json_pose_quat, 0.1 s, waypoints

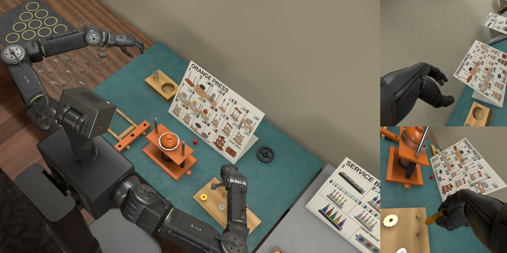R 482 -276 137, 0 0 -100, 70 71 0, 11, tips 13 27 104, 19 52 105, 5 50 105, -8 35 48, -18 35 43. L 561 312 377, 34 -24 -91, -74 52 -42, 34, tips 13 -16 105, 20 -62 105, 5 -63 106, -8 -34 55, -18 -33 49. Base. Camera -142 -567 1622, 41 32 -85, 68 -73 5
{"right": {"position": [0.482, -0.276, 0.137], "rotation": [0.000, -0.381, -0.925, 0.000], "gripper": 0.011, "thumb": [0.013, 0.027, 0.104], "index": [0.019, 0.052, 0.105], "middle": [0.005, 0.050, 0.105], "ring": [-0.008, 0.035, 0.048], "little": [-0.018, 0.035, 0.043]}, "left": {"position": [0.561, 0.312, 0.377], "rotation": [0.098, -0.449, 0.867, -0.192], "gripper": 0.034, "thumb": [0.013, -0.016, 0.105], "index": [0.020, -0.062, 0.105], "middle": [0.005, -0.063, 0.106], "ring": [-0.008, -0.034, 0.055], "little": [-0.018, -0.033, 0.049]}, "base": [0.000, 0.000, 0.000]}

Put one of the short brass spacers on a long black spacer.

{"right": {"position": [0.496, -0.237, 0.169], "rotation": [0.001, -0.381, -0.925, -0.004], "gripper": 0.000, "thumb": [0.014, 0.041, 0.100], "index": [0.019, 0.044, 0.103], "middle": [0.005, 0.043, 0.101]}, "left": {"position": [0.561, 0.313, 0.376], "rotation": [0.094, -0.450, 0.868, -0.187], "gripper": 0.035, "thumb": [0.012, -0.016, 0.105], "index": [0.021, -0.062, 0.105]}}
